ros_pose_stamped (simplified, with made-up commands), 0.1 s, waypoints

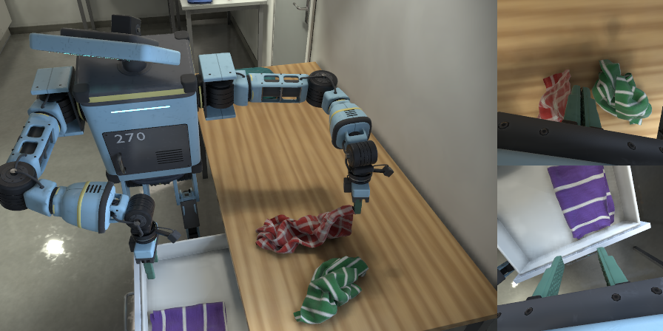R 456 -19 919, 9 1 -100, 99 -15 9, 52. L 401 619 972, 9 8 -99, 95 -31 6, 3. Base. Camera 1215 106 1893, -75 15 -64, 20 98 0
right_pose: {position: {x: 0.4563, y: -0.0192, z: 0.9189}, orientation: {x: 0.756, y: 0.653, z: 0.037, w: 0.028}}
right_gripper: {position: 0.0518}
left_pose: {position: {x: 0.4013, y: 0.6185, z: 0.9724}, orientation: {x: -0.806, y: -0.588, z: -0.061, w: 0.005}}
left_gripper: {position: 0.0025}
base: {forward: 0.0000, left: 0.0000, turn_left: 0.000}

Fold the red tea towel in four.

right_pose: {position: {x: 0.4525, y: -0.0149, z: 0.9434}, orientation: {x: 0.771, y: 0.635, z: 0.046, w: 0.033}}
right_gripper: {position: 0.0548}
left_pose: {position: {x: 0.3809, y: 0.6051, z: 1.0363}, orientation: {x: -0.806, y: -0.590, z: -0.052, w: 0.005}}
left_gripper: {position: 0.0037}
base: {forward: 0.0001, left: 0.0001, turn_left: 0.000}
